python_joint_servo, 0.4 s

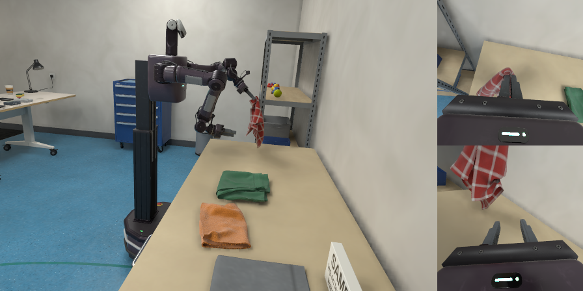R joints 89 2 -146 112 -53 -100 162, 467 -46 945, 96 24 -17, 29 -78 56, 44. L joints 90 46 -77 119 -76 -38 157, 571 120 1152, 75 -10 -65, -1 -99 14, 2. Torso joints 795. Base. Camera 584 -1842 1417, -11 95 -29, 99 13 6
right.servo_j([1.557, 0.031, -2.553, 1.956, -0.932, -1.741, 2.835])
right.gripper.move(0.044)
left.servo_j([1.570, 0.810, -1.347, 2.070, -1.330, -0.660, 2.739])
left.gripper.move(0.002)
torso.move(0.795)
base.move(0.000, 0.000, 0.000)

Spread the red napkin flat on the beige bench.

right.servo_j([1.515, 0.058, -2.505, 1.929, -0.949, -1.764, 2.747])
right.gripper.move(0.047)
left.servo_j([1.576, 0.792, -1.346, 2.061, -1.343, -0.660, 2.752])
left.gripper.move(0.000)
